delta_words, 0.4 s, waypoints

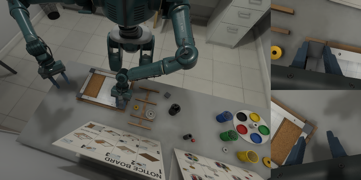R -395 624 353, 21 91 -36, -87 0 -50, 46. L -80 727 265, -11 90 -42, -96 0 27, 33. Base. Camera 775, 1 89 45, 100 -1 0

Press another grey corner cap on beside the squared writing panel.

R right 0 L down 6 close 32 B500500500
